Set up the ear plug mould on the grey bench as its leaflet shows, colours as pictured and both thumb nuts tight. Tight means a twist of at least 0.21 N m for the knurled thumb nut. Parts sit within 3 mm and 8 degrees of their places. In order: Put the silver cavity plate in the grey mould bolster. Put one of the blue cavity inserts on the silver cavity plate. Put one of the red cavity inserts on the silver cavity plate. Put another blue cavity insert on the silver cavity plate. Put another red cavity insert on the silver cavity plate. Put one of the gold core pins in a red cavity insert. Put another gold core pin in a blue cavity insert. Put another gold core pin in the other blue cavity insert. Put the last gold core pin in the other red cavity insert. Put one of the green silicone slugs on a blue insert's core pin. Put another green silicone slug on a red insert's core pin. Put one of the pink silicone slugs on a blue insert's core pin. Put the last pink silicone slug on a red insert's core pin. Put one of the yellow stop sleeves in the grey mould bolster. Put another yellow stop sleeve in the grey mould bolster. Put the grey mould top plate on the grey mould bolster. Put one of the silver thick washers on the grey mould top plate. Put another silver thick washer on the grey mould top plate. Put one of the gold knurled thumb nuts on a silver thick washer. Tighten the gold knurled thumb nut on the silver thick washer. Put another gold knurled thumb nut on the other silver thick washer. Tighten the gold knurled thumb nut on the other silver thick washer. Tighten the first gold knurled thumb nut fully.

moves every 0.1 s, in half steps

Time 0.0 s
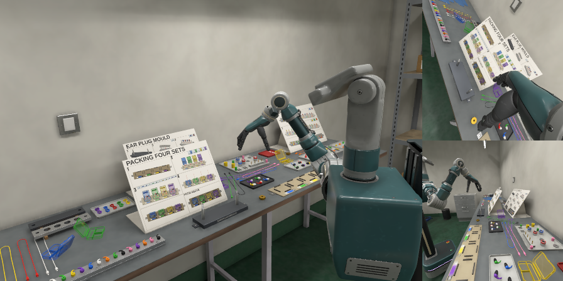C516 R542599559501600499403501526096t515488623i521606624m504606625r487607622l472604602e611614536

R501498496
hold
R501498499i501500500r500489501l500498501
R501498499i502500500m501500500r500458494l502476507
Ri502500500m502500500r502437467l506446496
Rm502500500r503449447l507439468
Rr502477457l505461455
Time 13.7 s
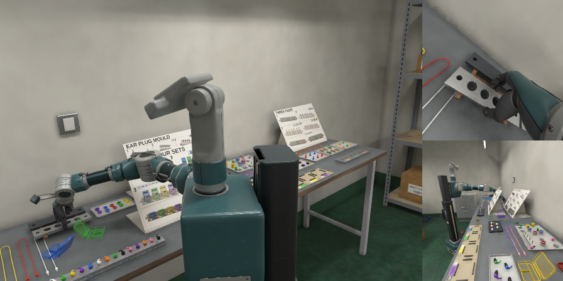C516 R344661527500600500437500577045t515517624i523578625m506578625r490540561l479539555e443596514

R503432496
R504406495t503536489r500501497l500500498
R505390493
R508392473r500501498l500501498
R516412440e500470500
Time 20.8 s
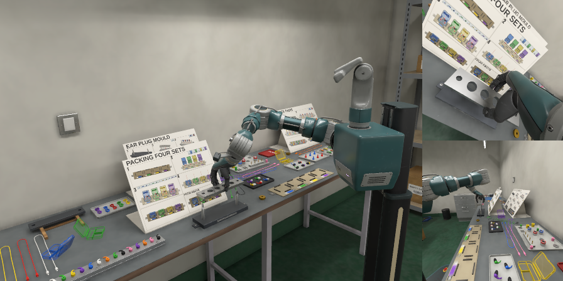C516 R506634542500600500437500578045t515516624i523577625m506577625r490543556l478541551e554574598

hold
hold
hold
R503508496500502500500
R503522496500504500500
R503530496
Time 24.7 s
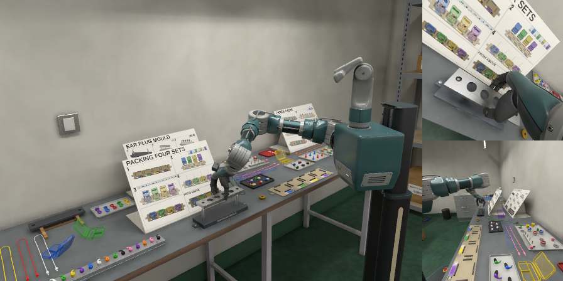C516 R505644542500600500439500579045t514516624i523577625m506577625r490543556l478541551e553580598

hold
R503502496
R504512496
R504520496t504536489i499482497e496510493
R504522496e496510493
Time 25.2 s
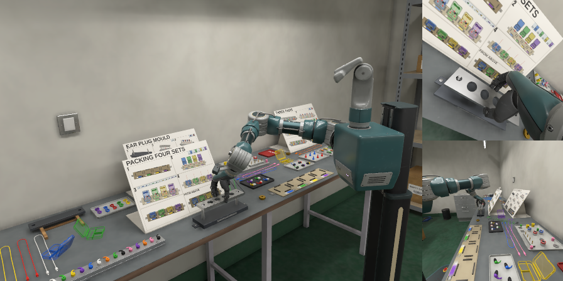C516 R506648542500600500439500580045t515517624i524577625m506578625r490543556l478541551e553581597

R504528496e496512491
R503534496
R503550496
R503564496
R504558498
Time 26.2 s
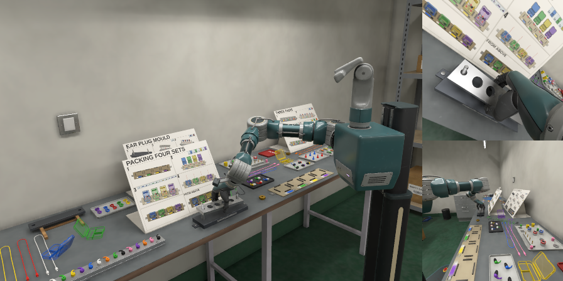C516 R506659542500600499439501580029t515524623i523572625m506566623r490543556l478541551e552587596

hold
R504504498t501517496i499490499m500495499
R502506499t499500500i499500500m500499500
Rt500499500i499501500m500501500
R501506502t500498500i499501500m500502500
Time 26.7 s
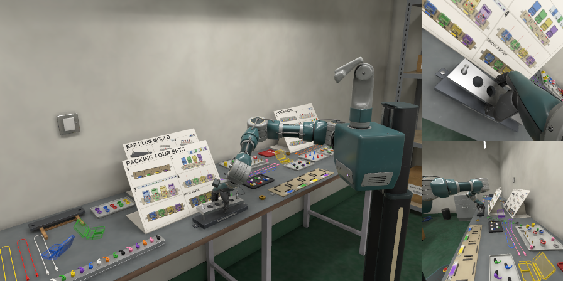C516 R506660542500600500439501580032t515523624i523574625m506566624r490543556l478541551e552588596

Rt500498500i500501500m500503500
Rt500497500i500502500m500503500
R500498500t500491500i500509500m500511501r500500503l500499501
Rt500486500i500514500m500516501r500499504l501498505
Rt500487500m500515501r500498507l500499504
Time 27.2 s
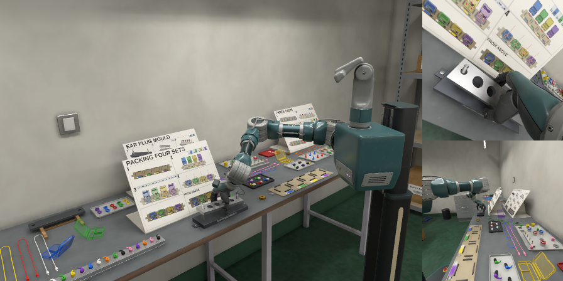C516 R505660542500600500439500579056t515512624i523585625m506581625r490542559l478540554e552588596

Ri500505500l500499503
Rm500504500r500501503l500500502
Rr500500502
Rr500500502l501500502
Rr500499502
Rl500500502
Rl500500502
Rr500500501
hold
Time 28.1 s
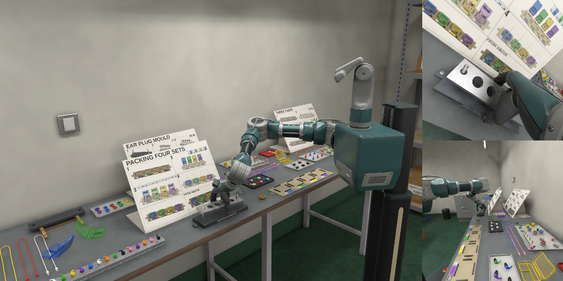C516 R505660542500600500439500579066t515506624i523587625m506587625r490540566l478539559e552588596

hold
R490492489
R478484478
R470478470
R468478471
R469476473e492486462
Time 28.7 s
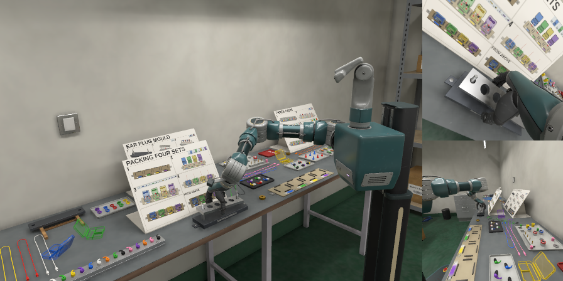C516 R500657538500600500439500579066t515506624i523587625m506587625r490540566l478539560e550587590

R469476473e492488462
R471478474
R475482477
R486490485
hold
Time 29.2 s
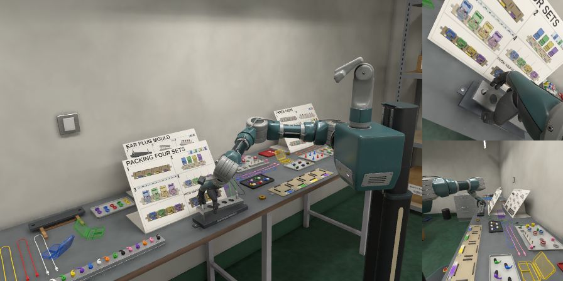C516 R493652532501600500439500579066t515506624i523587625m506587625r490540566l478539560e549585583

hold
hold
Rt500508500i500494500m500495500
hold
hold
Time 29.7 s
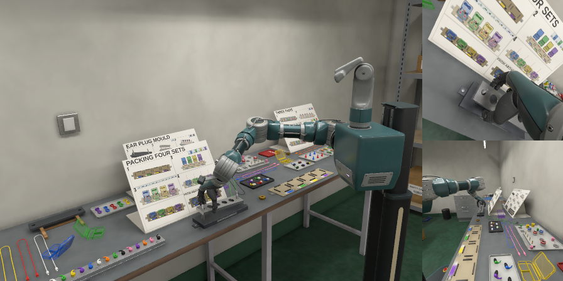C516 R492652532500600500439500579056t515512624i523583625m506583625r490540566l478539560e549585583

Rt500505500i500495500m500495500
Ri500495500
Rt500504500i501500500m500496500
Rt500504500i500498500m500498500
Rt501518497i499491499m500492498r500500497l501500498
Rt502530493i498484497m500485496
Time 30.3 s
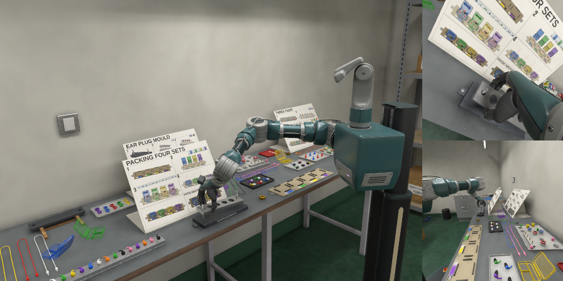C516 R492652532500600500439500579048t515517624i524580625m506580625r490540566l479539559e549585583

Rt503534491i498482497m500483495r500500497l501500497
Rt503534490i499480496m500482495r500500497
Rt503534490m500482495r500500497l501500498
R501502497r500500497l500500498
R501504497r500500497l500500498
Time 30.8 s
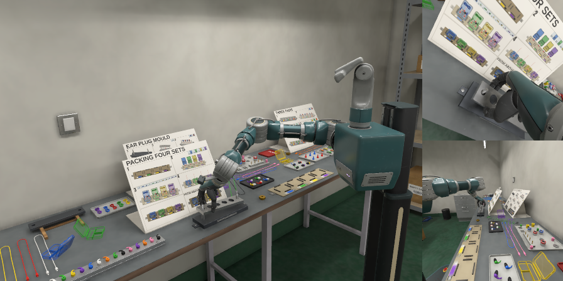C516 R492652532500600500439500580046t515518624i524579625m507579625r490540561l479540555e549585583

R501508497
R501510497r500501497l500501498
R501512497
R501516497
R501518497i498481497r500501498l500501498
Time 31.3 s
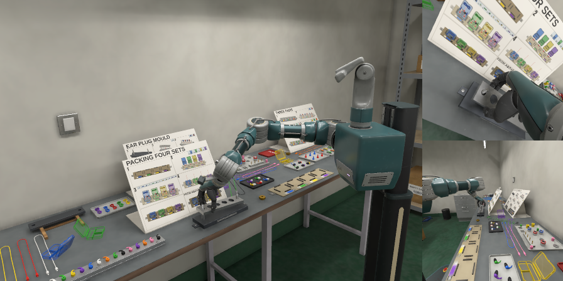C516 R492653532500600500440500580046t515518624i524579625m507579624r490541557l479541553e549585583

R501522497
hold
Rt504535490r499502499
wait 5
R504514498
R504508498
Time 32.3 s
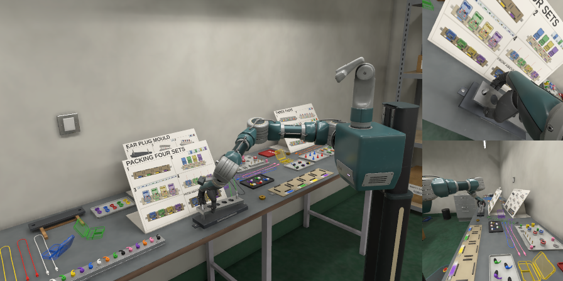C516 R492653532500600500440500580045t515517624i523578625m506578624r490543556l478541551e549586582

R503504496
R503500496
R503500496
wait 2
Rt501518497i499491499m500491499
Rt500499500i500499500m500499500
Ri500501500m500501500
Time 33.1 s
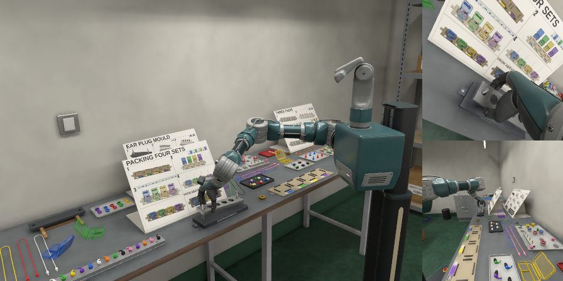C516 R492653532500600500440500580047t514517624i523579625m506579625r490543556l478541551e549585583

Rt500499500i500501500m500501500
R504500498t500499500i500502500m500502500
Rt500498500i500502500m500502500
Rt500490500i500508500m500509500r500498504l500500502
Rt501491500i500508500l500499503
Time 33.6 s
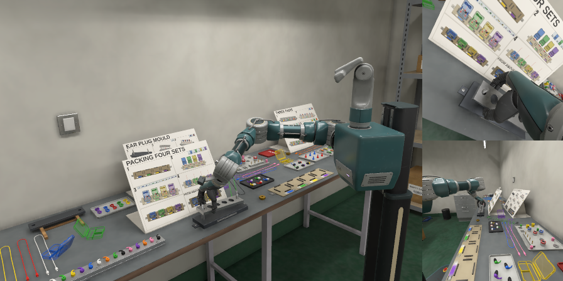C516 R492653532500600500439500579056t514512624i523584625m506584625r490543556l478541551e549585583

Rt501494500i500505500m500505500r500498507l501498506
Ri500499500m500499500r500500504
Rr500500504l500500503
Rm500498500l500500502
Rr500500502
Rr500500502l501499502
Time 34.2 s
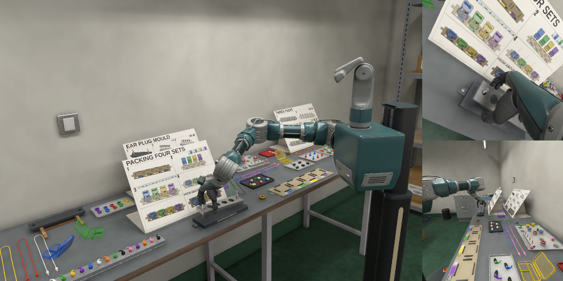C516 R492653532500600500439500579065t515506624i523587625m506587625r490541564l478539558e549585583

R509496504
R525490514r500499501
R545488531r500499501
R565492546e515484562
R577498556
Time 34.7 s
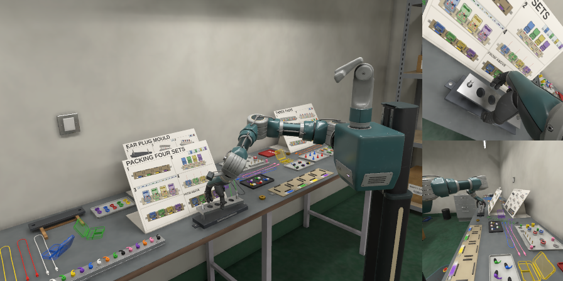C516 R502651540500600500439500579065t515506624i523587625m506587625r490540566l479539559e551583592

R586500560
R586500560
R583500559
R570506550502500499500e528496557
R551516535
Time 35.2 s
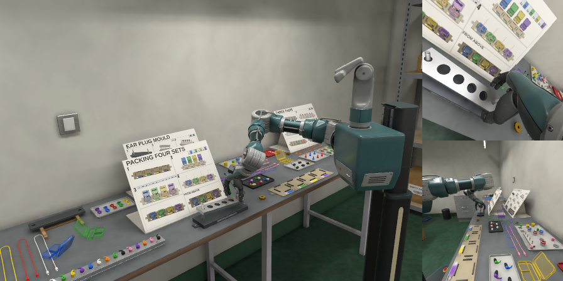C516 R521652554499600500439500579065t515506624i523587625m506587625r490540566l479539559e558582611

R529522519
R513522507
R504518500
hold
hold
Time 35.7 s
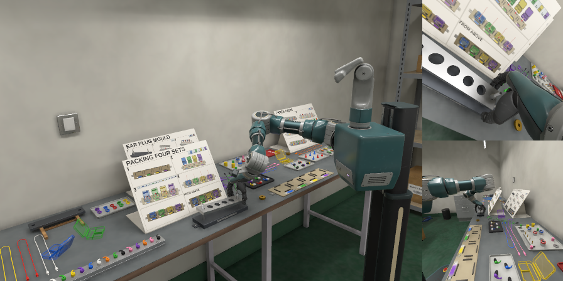C516 R524656556500600500439500579065t515506624i523587625m506587625r490540566l479539559e559584613

hold
R500500500t500503500i500497500m500497500
R500504500t500505500i500495500m500495500
Rt500505500i500495500m500495500
Rt500505500i500495500m500495500
R501496497t500504500i500495500m500495500
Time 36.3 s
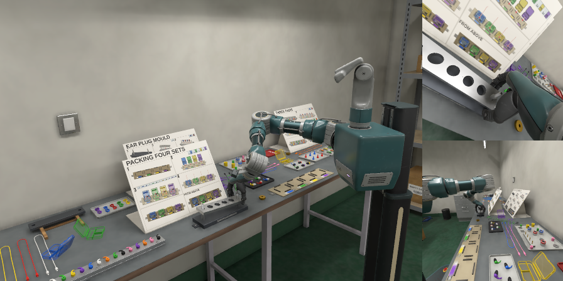C516 R523657556500600500439500579054t515512624i523581625m506581625r490540566l479539559e559584613

R503494496t500504500i501500500m500495500
R503492496t500504500i500501500m500501500
R503492496t500504500
R504490498t500504500
R502492499t499500500
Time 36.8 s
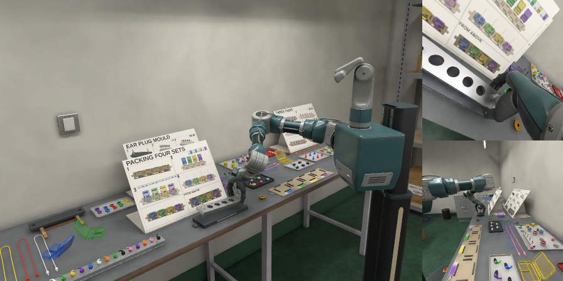C516 R524655556500600500439500579050t515517624i524582625m506582625r490540566l479539559e559584613

R502492499t500511498i500493499m500493499r500500499l500500499
R502492499t502525494i499487498m500487497r500500497l500500498
R502492499t503534489i499482497m499483495l501500497
R504494498t503528491m499485496r500500497
Rt503531490i498481497m499482496r500500497l501501497
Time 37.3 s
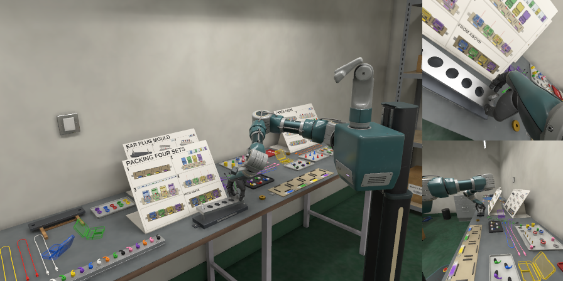C516 R523654556500600500439500579038t515524624i524578625m506576624r490540563l479539556e560583613

R503494496t503532488
Ri498482496m500483495r500500497l500500498
Rt503531488m500482494r500501497l500500498
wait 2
Rr500501498l500501498
R503500496
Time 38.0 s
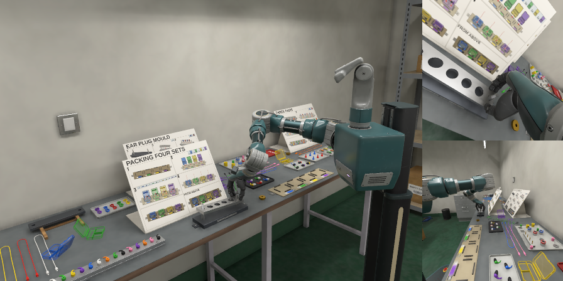C516 R523653556500600500440500580035t515525624i523574625m506577625r490541558l479540552e560583613

hold
Rr500501499l500501499
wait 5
Rt503527490i499486497m500484495l500500501
Rt501510497i500496499m500493498r500499504l500500503
Rt500490501i501507501m500504500r500498508l501498507
Rt500483501i501511501m500508500l500499505
Rt500480501i501512501m500509500
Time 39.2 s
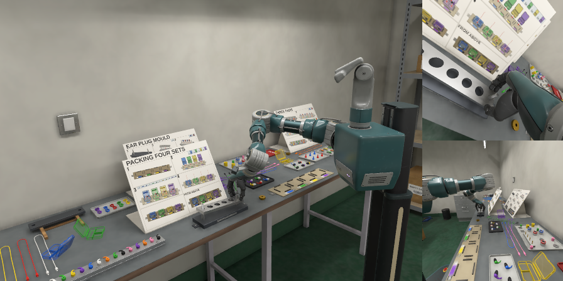C516 R524653556500600500439500579046t515519624i524579626m506580625r490540563l478540557e559583613

Rt500487500i500510500m500506500r500500502l500500502
Rt500496500i500503500m500502500r500500502l501499503
Rt500501500i500499500
hold
hold
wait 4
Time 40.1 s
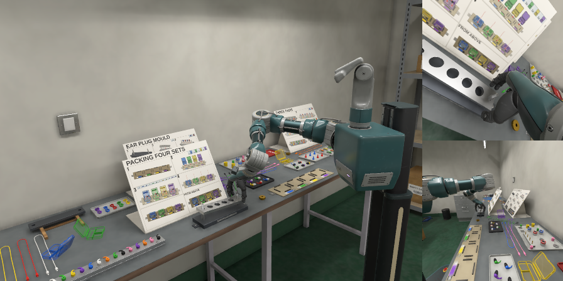C516 R524653556500600500439500579062t515508625i524586626m506586625r490540566l479539560e559583613

R502504499
R501512497
R501518497
R501518497
R502512499
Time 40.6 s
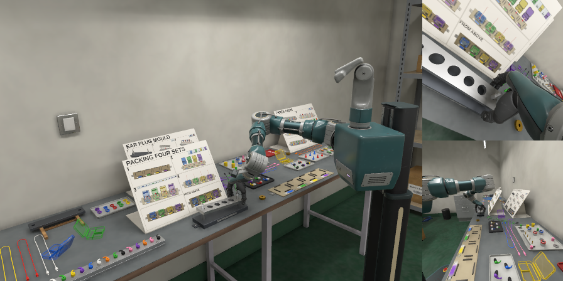C516 R523657556500600500439500579062t515508625i524586626m506586625r490540566l479539560e559585613

hold
hold
hold
Rt500504500i500497500m500495500
hold
Rt500504500m500495500
